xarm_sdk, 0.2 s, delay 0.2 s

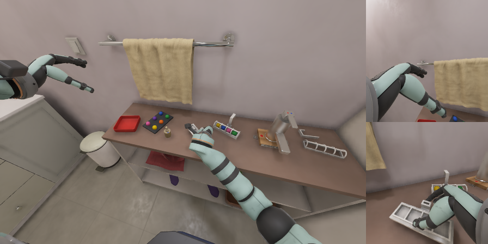R 597 80 42, 49 51 -71, 72 -70 0, 31, tips 13 8 105, 13 67 105, 5 37 53. L 430 386 386, 71 -34 -62, -66 -61 -43, 81, tips 13 10 103, 18 -89 104, 3 -89 105. Base. Camera 186 27 520, 67 23 -71, 27 -96 -6
right.set_servo_cartesian([597.0, 79.9, 41.7, -179.8, -45.0, 45.8])
right.set_gripper_position(329)
right.move_thumb(13.4, 8.1, 104.8)
right.move_index(12.8, 66.7, 104.9)
right.move_middle(5.4, 37.0, 53.0)
left.set_servo_cartesian([429.9, 386.2, 385.6, -145.3, -41.2, -71.8])
left.set_gripper_position(850)
left.move_thumb(12.7, 10.2, 103.3)
left.move_index(17.8, -89.0, 104.3)
left.move_middle(3.4, -89.5, 105.3)
base.move(0.0, 0.0, 0.0)

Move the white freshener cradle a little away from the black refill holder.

right.set_servo_cartesian([585.7, 70.9, 35.4, -179.7, -44.9, 32.1])
right.set_gripper_position(172)
right.move_thumb(15.1, 26.3, 102.8)
right.move_index(14.0, 51.9, 102.4)
right.move_middle(5.4, 37.0, 53.6)
left.set_servo_cartesian([430.0, 385.9, 385.5, -145.3, -41.1, -71.9])
base.move(0.0, 0.1, 0.0)
